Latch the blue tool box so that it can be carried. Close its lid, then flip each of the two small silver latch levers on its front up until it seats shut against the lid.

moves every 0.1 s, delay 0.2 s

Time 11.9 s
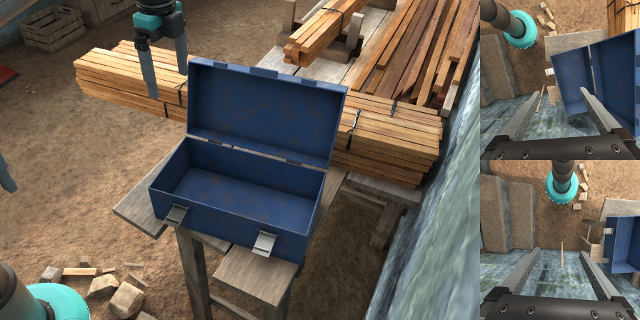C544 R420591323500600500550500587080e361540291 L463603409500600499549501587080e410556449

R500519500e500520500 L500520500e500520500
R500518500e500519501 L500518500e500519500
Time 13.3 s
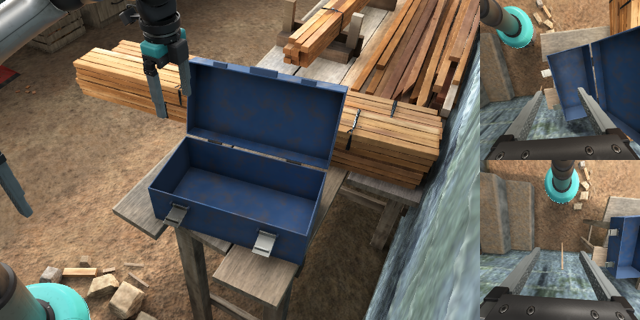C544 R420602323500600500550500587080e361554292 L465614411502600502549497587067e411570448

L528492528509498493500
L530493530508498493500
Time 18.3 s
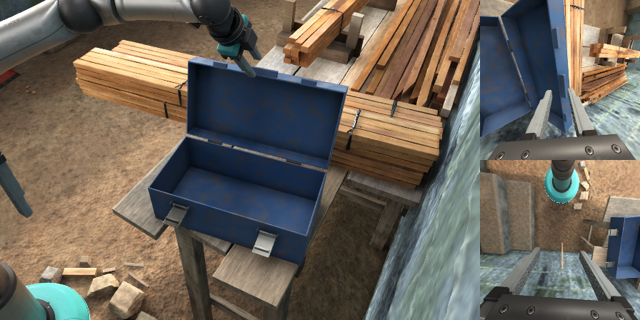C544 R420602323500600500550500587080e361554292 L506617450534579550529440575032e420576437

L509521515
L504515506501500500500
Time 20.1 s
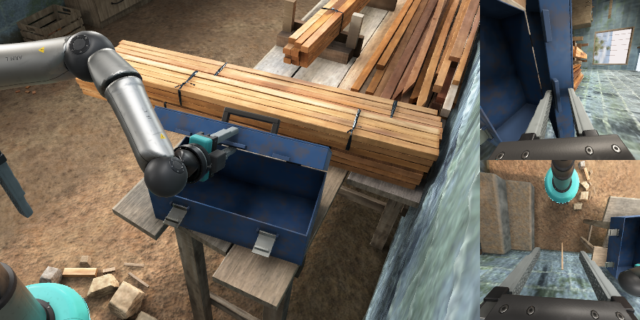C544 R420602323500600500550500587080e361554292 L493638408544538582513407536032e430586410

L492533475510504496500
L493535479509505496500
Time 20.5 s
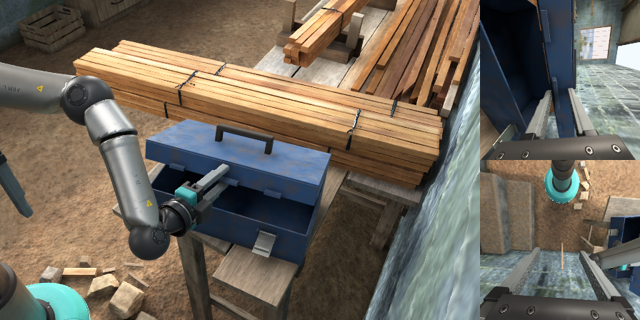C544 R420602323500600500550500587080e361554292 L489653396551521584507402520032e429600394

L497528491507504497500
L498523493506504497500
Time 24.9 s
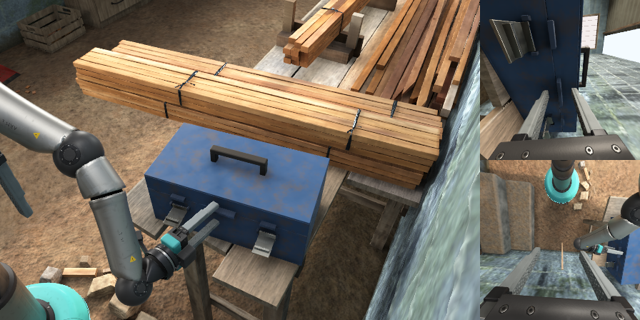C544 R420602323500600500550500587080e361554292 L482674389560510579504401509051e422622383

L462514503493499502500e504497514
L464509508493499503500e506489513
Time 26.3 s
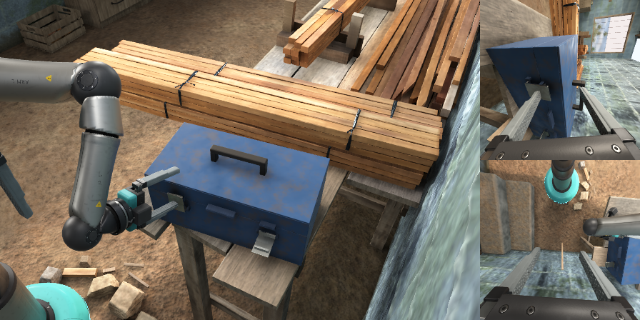C544 R420602322500600500550500587080e361555292 L460664401557534575513406533080e430598405

L513506480500505498500
L525511473500507497500
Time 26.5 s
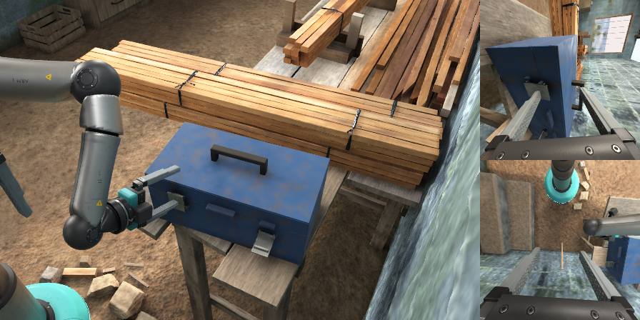C544 R420602323500600500550500587080e361555292 L460664401557534575513406532080e430598405

L536517471499507498500
L543521473499507498500e496517472
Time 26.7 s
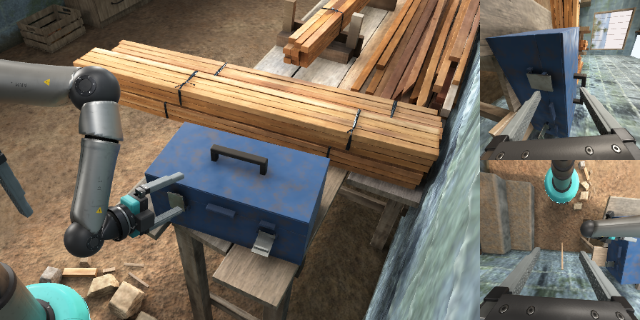C544 R420602323500600500550500587080e361555292 L464666395561533572512406532080e430599402

L546521476499507498500e494522477
L548520478499507498500e492531485
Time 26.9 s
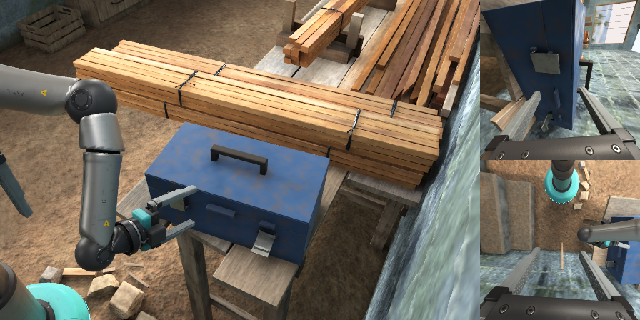C544 R420602323500600500550500587080e361555292 L473670389565532569512406532080e430602396

L548519481499507498500e489536489
L546515485499508498500e489531485
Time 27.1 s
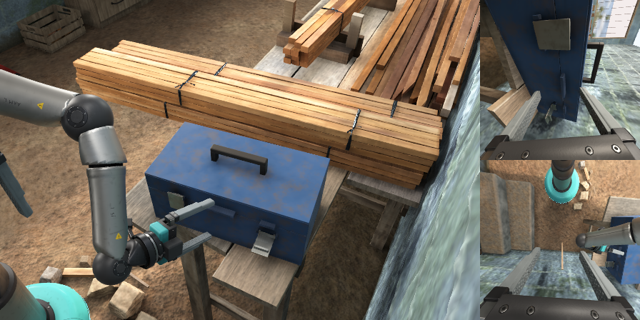C544 R420602323500600500550500587080e361554292 L483675384569531566512406532080e428607391

L543510488499508498500e488524480
L536502489499508498500e490517485
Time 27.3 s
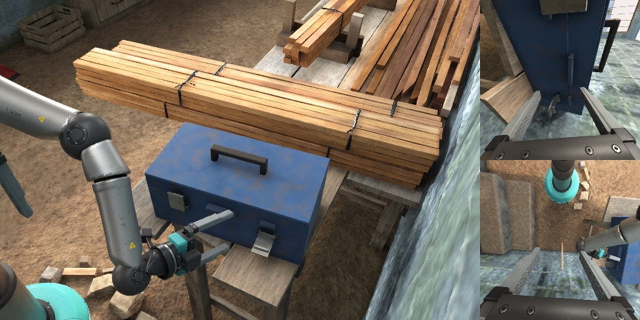C544 R420602323500600500550500587080e361554292 L493679379572530562512406532080e425615388

L529494492499507498500e494509493
L521486496499507498500
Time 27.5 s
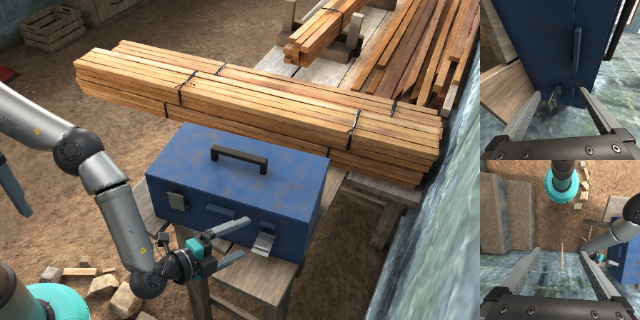C544 R420602323500600500550500587080e361554292 L502680377576529558512406531080e422621383

L513479498499507497500
L507476503499505498500
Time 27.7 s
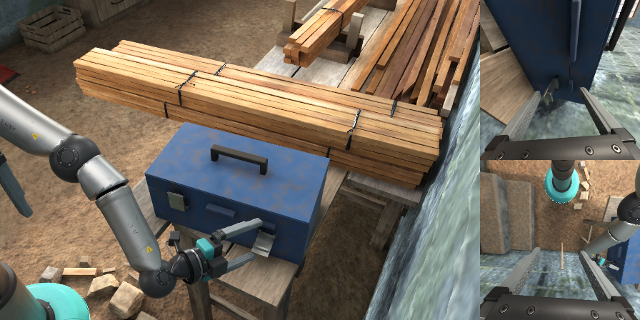C544 R420602323500600500550500587080e361554292 L508678375579528555512406531080e421623381

L504477507
L504479510
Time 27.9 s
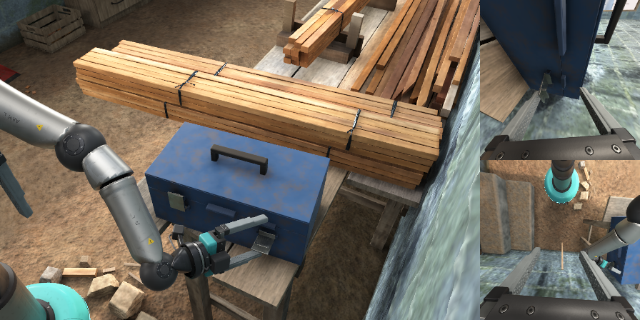C544 R420602323500600500550500587080e361554292 L510673375582527550512406532080e423619385

L504484513
L505489515
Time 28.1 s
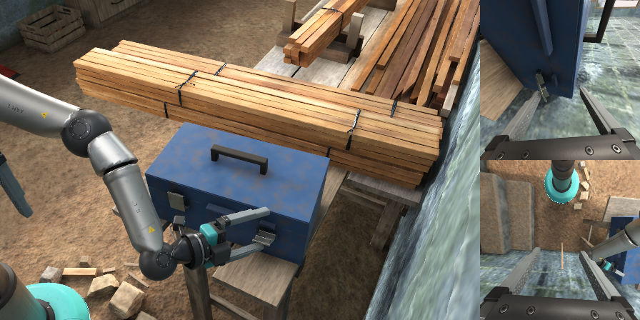C544 R420602323500600500550500587080e361554292 L510668376582528549513406532080e426615390

L505494514
L503497509
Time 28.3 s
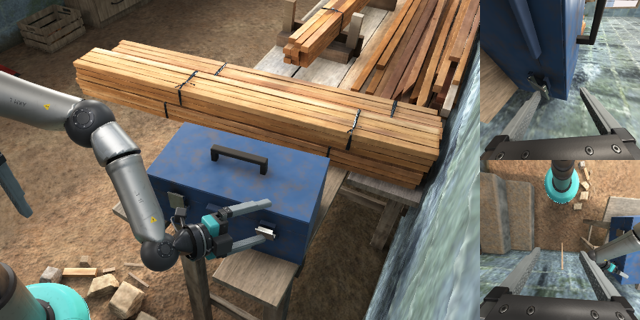C544 R420602323500600500550500587080e361554292 L511665379582528549513406532080e427612393

L501499504
hold
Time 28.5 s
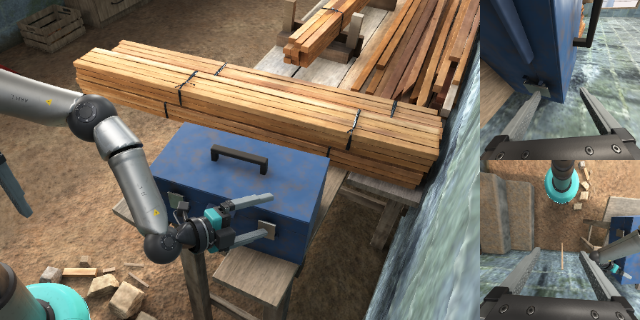C544 R420602323500600500550500587080e361554292 L512664381582528549513406532080e428610396

hold
hold
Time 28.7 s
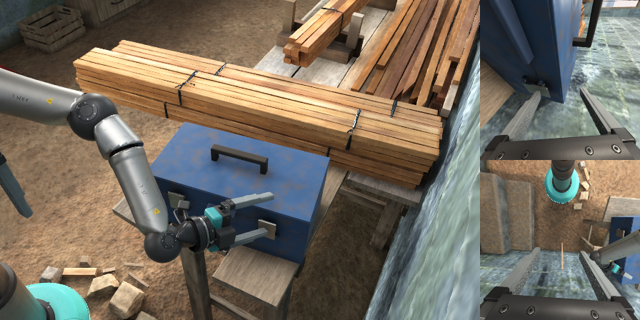C544 R420602322500600500550500587080e361554292 L512664381582528549513406532080e428610396

L495497496
L490493489
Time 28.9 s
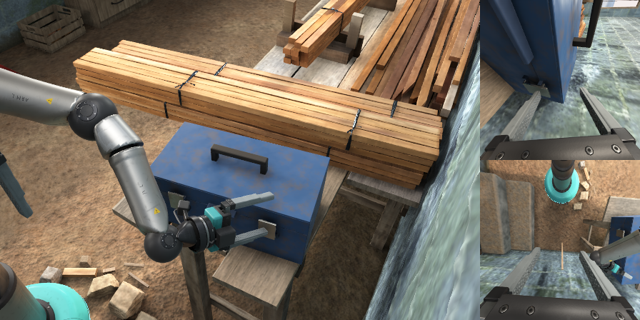C544 R420602323500600500550500587080e361554292 L512664381583528549513406533080e428610396

L484485478
L481477474e502484491
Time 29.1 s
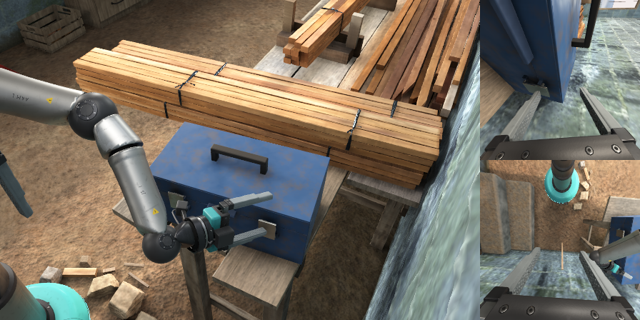C544 R420602323500600500550500587080e361554292 L511663380582528549512406532080e428610396

L482472476
L485473481
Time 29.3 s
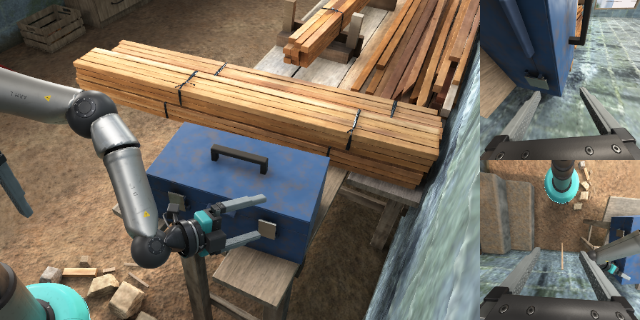C544 R420602323500600500550500587080e361554292 L507659375582528549512406532080e429608395

L491484489
hold
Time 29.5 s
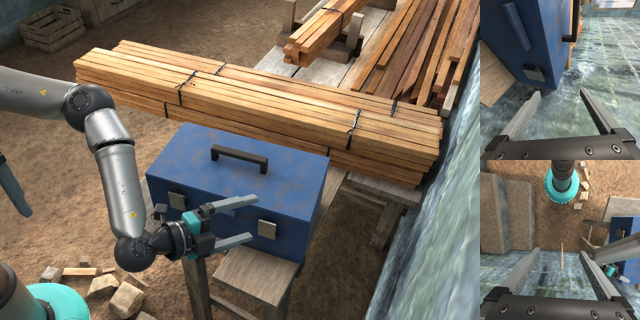C544 R420602323500600500550500587080e361554292 L503653370583528549512406532080e429603394

hold
hold
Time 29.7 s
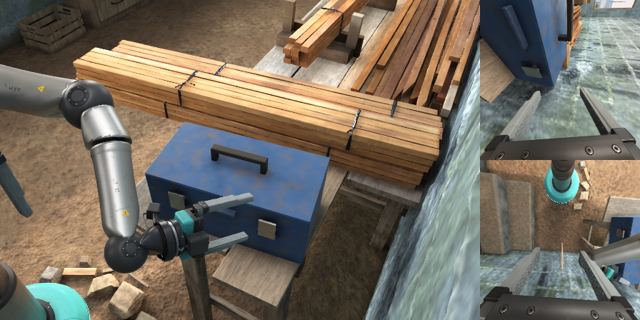C544 R420602323500600500550500587080e361554292 L501650368582528549513406532080e429601393

hold
hold
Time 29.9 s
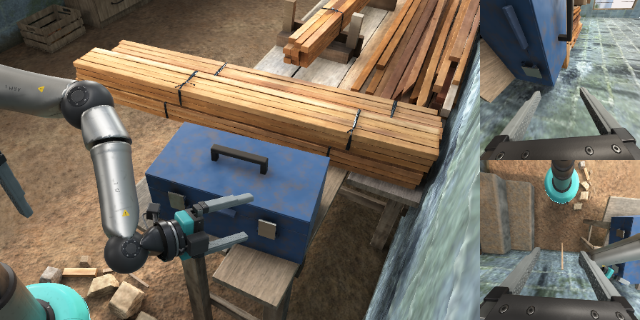C544 R420602323500600500550500587080e361554292 L502650368582528550512406532080e429601393

hold
hold
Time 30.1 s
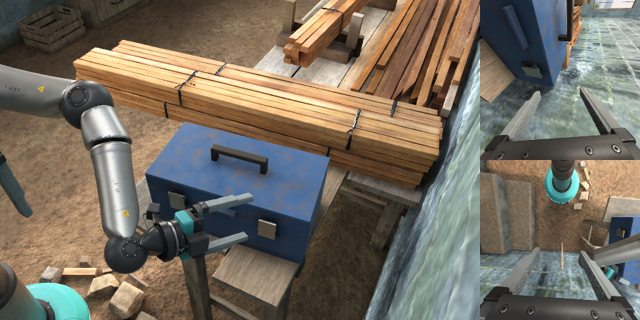C544 R420602323500600500550500587080e361554292 L502650368582528550512406532080e429601393

hold
hold
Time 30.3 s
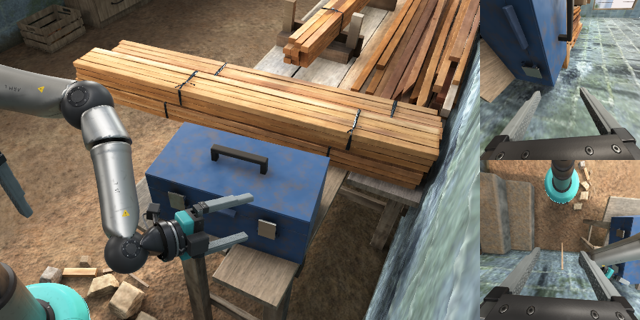C544 R420602323500600500550500587080e361554292 L502650368582528550512406532080e429601393

hold
hold
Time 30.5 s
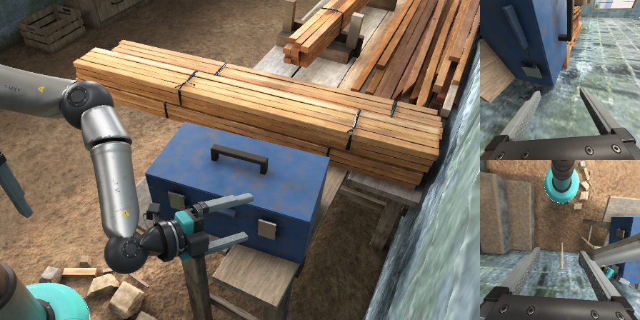C544 R420602323500600500550500587080e361554292 L502650368582528550512406532080e429601393

hold
hold
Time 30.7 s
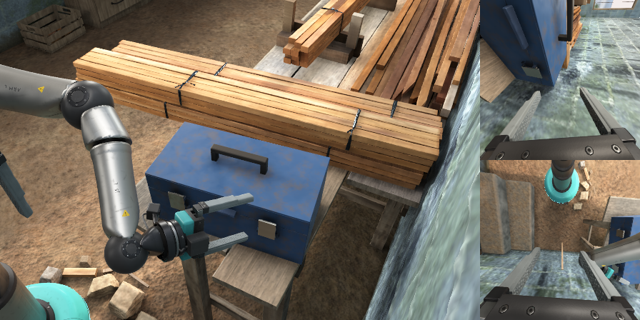C544 R420602323500600500550500587080e361554292 L502650368582528550512406532080e429601393

hold
hold
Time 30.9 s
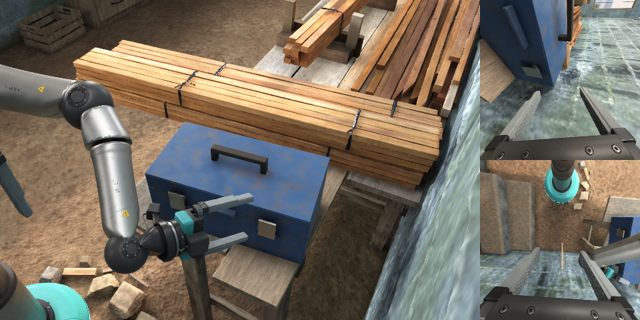C544 R420602323500600500550500587080e361554292 L502650368582528550512406532080e429601393

hold
hold
